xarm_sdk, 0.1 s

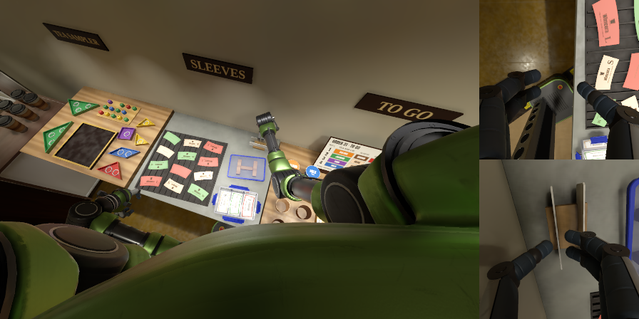R 600 -279 78, -5 3 -100, -85 52 6, 15, tips 0 -17 145, 12 15 147, -12 15 147. L 314 421 217, 8 13 -99, 80 -61 -1, 45, tips 0 32 145, 12 -31 146, -12 -30 147. Base. Camera 91 -13 954, 40 -10 -91, -23 -97 0
right.set_servo_cartesian([600.2, -279.2, 78.4, 176.3, 0.0, -121.3])
right.set_gripper_position(100)
right.move_thumb(0.0, -16.5, 145.4)
right.move_index(11.5, 15.4, 146.9)
right.move_middle(-11.5, 15.4, 146.9)
left.set_servo_cartesian([314.1, 420.6, 216.5, -179.4, -8.8, 52.6])
left.set_gripper_position(303)
left.move_thumb(0.0, 31.6, 145.3)
left.move_index(11.5, -30.7, 146.5)
left.move_middle(-11.5, -30.3, 146.5)
base.move(0.0, 0.0, 0.0)

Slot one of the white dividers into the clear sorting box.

right.set_servo_cartesian([600.8, -280.4, 49.9, 176.5, 0.2, -120.6])
right.set_gripper_position(101)
right.move_thumb(0.0, -16.8, 145.1)
right.move_index(11.5, 15.6, 146.1)
right.move_middle(-11.5, 15.6, 146.1)
left.set_servo_cartesian([314.2, 420.6, 216.6, -179.4, -8.9, 52.6])
left.set_gripper_position(306)
left.move_thumb(0.0, 32.5, 145.5)
left.move_index(11.5, -30.7, 146.6)
left.move_middle(-11.5, -30.7, 146.6)
base.move(0.1, 0.1, 0.0)
